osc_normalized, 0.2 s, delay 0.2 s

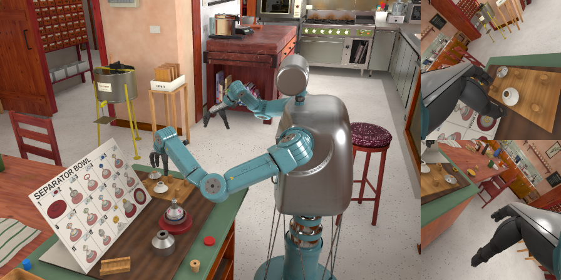R 486 -219 1011, 0 0 -100, 100 0 0, 96, tips 15 -12 123, 21 106 124, 4 106 125. L 627 164 957, -1 0 -100, -79 62 0, 73, tips 15 -3 125, 21 -90 126, 4 -91 126. Base. Camera 54 1303 1697, 26 -86 -44, -96 -29 -1

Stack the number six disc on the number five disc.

[0.000, 0.000, 0.000, 0.000, 0.000, 0.000, -1.00, 0.000, 0.000, 0.000, 0.000, 0.000, 0.000, 0.000, 0.000, 0.000, 0.163, -0.203, -0.038, 0.006, 0.000, 0.190, -0.51, 0.000, 0.000, 0.000, 0.000, 0.000, 0.000, 0.000, 0.000, 0.000, 0.000, 0.000, 0.000]
